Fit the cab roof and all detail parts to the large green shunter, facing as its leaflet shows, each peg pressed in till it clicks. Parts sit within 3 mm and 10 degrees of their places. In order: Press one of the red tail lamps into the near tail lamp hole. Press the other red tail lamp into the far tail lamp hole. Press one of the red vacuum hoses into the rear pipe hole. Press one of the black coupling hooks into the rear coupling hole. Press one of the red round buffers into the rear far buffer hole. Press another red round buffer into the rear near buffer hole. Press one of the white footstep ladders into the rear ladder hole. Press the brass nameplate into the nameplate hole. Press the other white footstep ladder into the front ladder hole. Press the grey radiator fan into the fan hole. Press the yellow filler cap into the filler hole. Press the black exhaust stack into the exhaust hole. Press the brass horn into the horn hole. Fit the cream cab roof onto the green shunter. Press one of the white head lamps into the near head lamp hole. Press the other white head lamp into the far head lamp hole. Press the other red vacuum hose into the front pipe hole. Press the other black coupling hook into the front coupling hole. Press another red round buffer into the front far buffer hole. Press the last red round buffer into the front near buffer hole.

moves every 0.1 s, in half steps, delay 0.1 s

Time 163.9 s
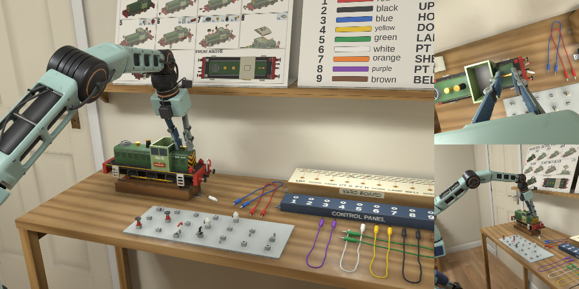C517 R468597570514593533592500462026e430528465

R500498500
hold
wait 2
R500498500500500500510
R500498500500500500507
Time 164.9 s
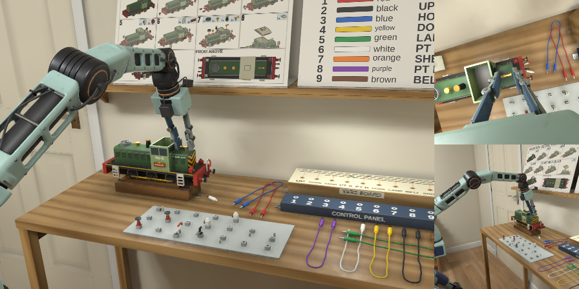C517 R468597570514594532592500462032e430528465

R499484501
R499478501
R497472497
R494464481
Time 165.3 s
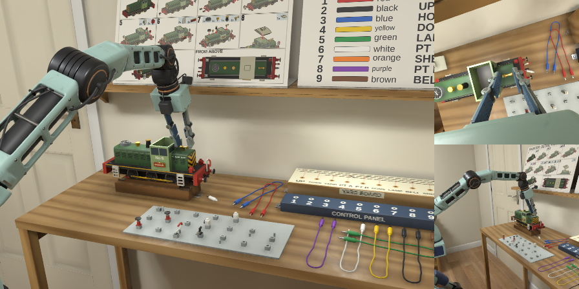C517 R468594570513594532592500462033e429528465

R486456464e499458460
R476456438
R467462419499500501505
R462466408
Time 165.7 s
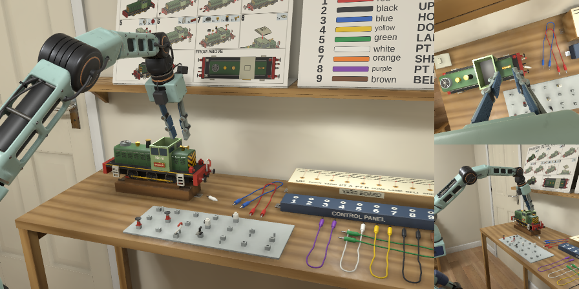C517 R465585563514594532592500462033e428519457

R462470405
R462474405
R462476408
R467480419
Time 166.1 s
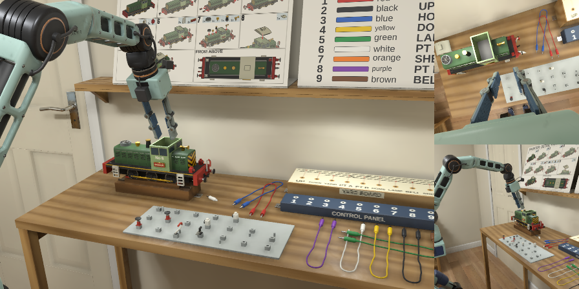C517 R456579542514594532592499462038e419502437

R473484432
R481488452
R486492470
R494498484
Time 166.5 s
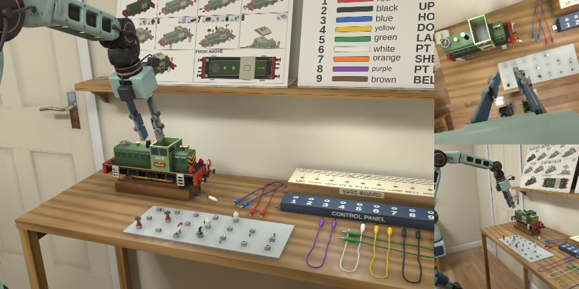C517 R450575527514594532592499462038e409495425

hold
hold
hold
hold
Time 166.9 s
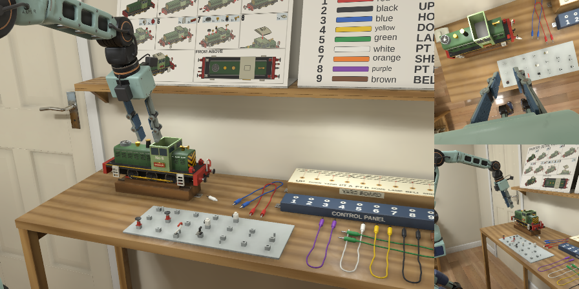C517 R449575525513594531592500462038e407494424

B501502500
B504506500
B507511500
B510516500
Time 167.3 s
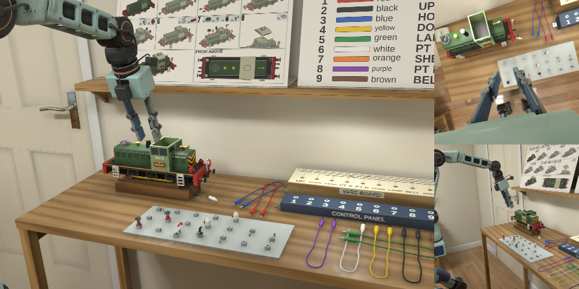C517 R449575526513594531592500462038e407494425

B513520499
B515524499
B517527499
B519530499
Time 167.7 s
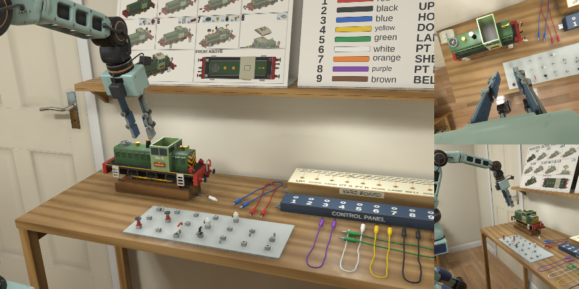C517 R443575534513594531592500462038e401494433

B521533499
B522535500
B523536500
B523537499
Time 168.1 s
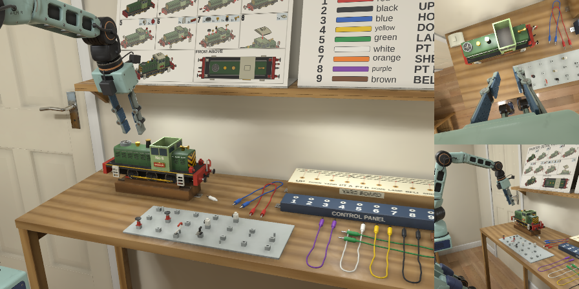C517 R432575549513594531592500462038e389494450

B523538499
B524538499
B524537499
B522534499
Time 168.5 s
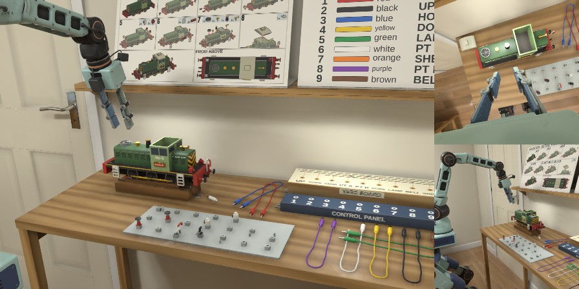C517 R423575563513594531592500461038e380494462

B521533499
B519531499
B517528499
B516525500
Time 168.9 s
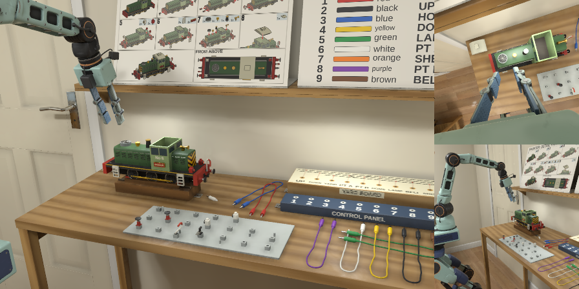C517 R413575577514594531592500461038e370494476

B513521500
B511517500
B508513499
B505508499
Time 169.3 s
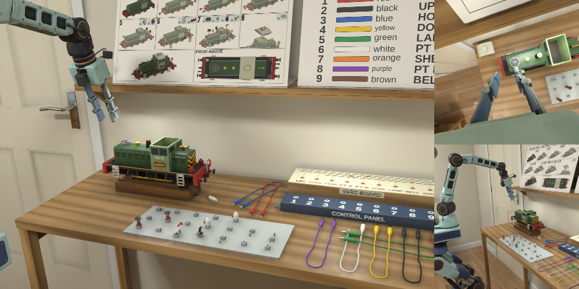C517 R406575587514594531592500461038e363494486

hold
hold
hold
hold
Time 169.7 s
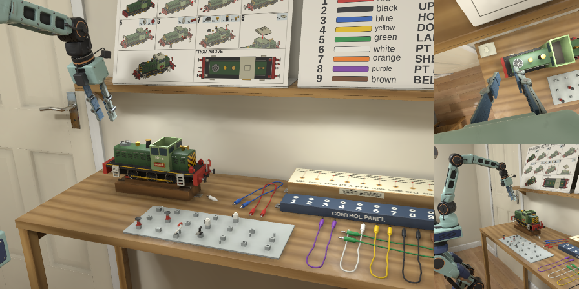C517 R406575588514594531592500461038e363494487

hold
R497514514504500499500
R495532532507500496500
R490548548510500496500
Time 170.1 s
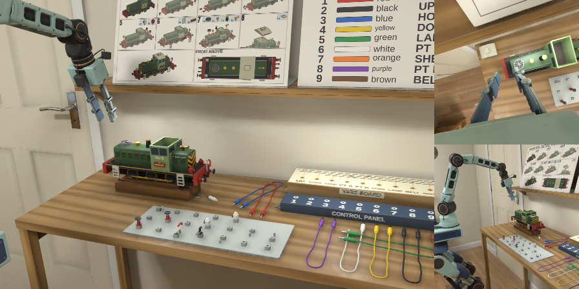C517 R405578591515593533592499461038e364495488

R487556559513500496500
R486564567516500493500
R486568570517500492500
R485572572517500492500
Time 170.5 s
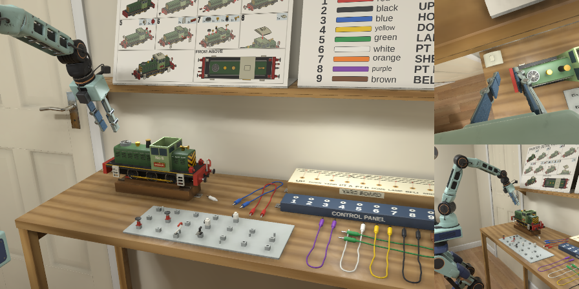C517 R403592605519588543592500461038e368498496

R485572574517500492500
R485574575517500492500
R485576572519500494500
R485576569520500492500
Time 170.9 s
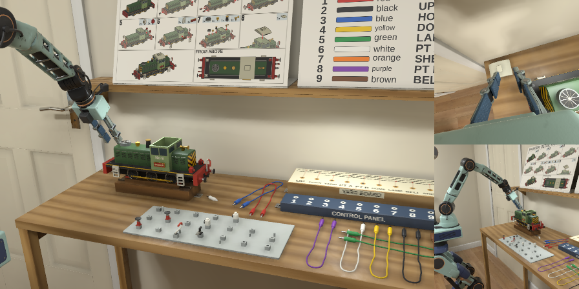C517 R401605619523583552592500460038e369503507

R488576563519500491500
R487566551516500493500
R492554538513500493500
R498540524511500495500
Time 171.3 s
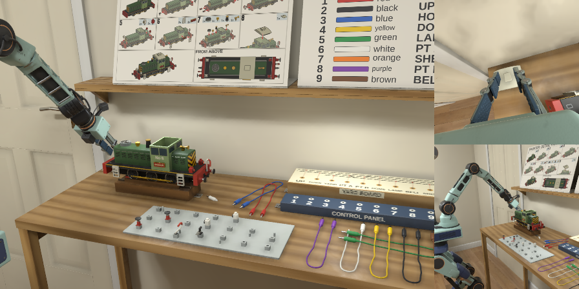C517 R398621631526575561592500461038e359511524

R498526516509502495500
R503512506
R500502503501500499500
hold
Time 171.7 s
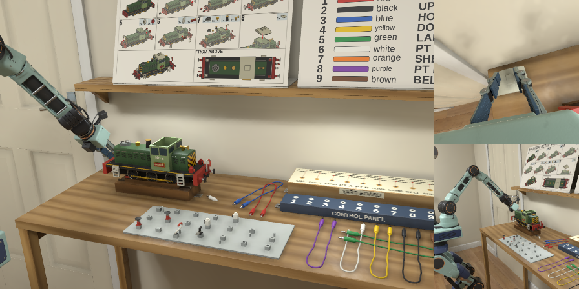C517 R397626634528571565592500460038e347516533

R500500500
hold
hold
R500510494
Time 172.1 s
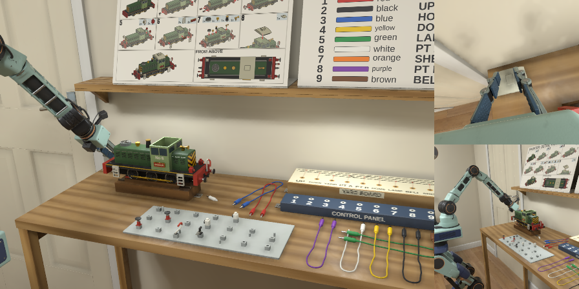C517 R398626634528571565592500460038e347516533

R502518490503500500500
R502518493
R501512499
hold
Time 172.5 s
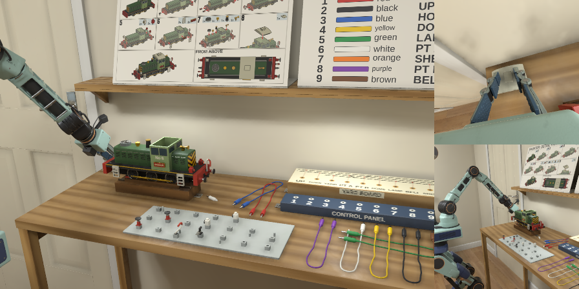C517 R398629633528570566592501460038e345518535

hold
R500500500500500500462
hold
hold
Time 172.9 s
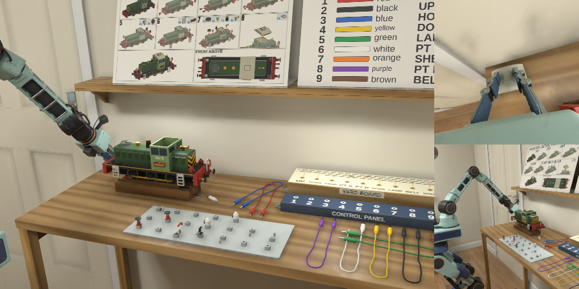C517 R398629633528570566592501460028e345518536

hold
hold
hold
hold
